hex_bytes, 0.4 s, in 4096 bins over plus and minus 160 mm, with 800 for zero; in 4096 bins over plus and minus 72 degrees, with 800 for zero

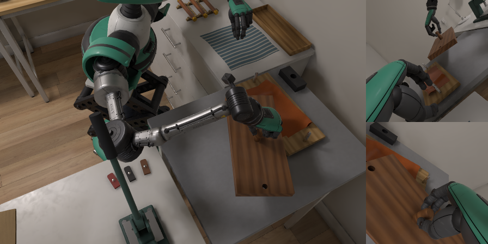R 224 735 471, -1 100 1, 95 0 31, 12, tips 19 36 124, 23 65 124, 3 62 122, -10 40 66, -21 39 60. L 214 762 938, 12 87 -48, -19 50 85, 34, tips 15 -22 124, 23 -71 125, 6 -72 125, -10 -40 66, -22 -39 59. Base. Camera 1784, 0 82 57, 100 0 0

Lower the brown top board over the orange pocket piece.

800800800800800800FFF800800800800800800800800800800800800800800800800800800800800800A32800800800800800800800800800800800800800800800800801961
